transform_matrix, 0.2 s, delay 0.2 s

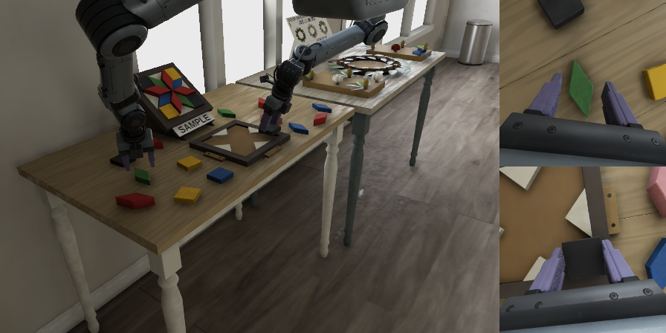R 333 -98 60, 39 3 -92, 7 -100 0, 56. L 460 356 53, 35 -23 -91, -55 -83 0, 60. Base. Camera -481 926 603, 58 -66 -48, -76 -65 -2
right matrix: 0.918 0.073 0.390 0.333 0.067 -0.997 0.027 -0.098 0.391 0.001 -0.921 0.060; gripper: 0.056
left matrix: 0.755 -0.554 0.351 0.460 -0.502 -0.833 -0.234 0.356 0.422 0.000 -0.906 0.053; gripper: 0.060
base: 0.000 0.000 0.000

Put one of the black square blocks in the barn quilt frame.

right matrix: 0.918 0.075 0.390 0.330 0.069 -0.997 0.030 -0.087 0.391 0.000 -0.920 0.053; gripper: 0.046
left matrix: 0.755 -0.554 0.351 0.460 -0.502 -0.832 -0.235 0.355 0.423 0.001 -0.906 0.052
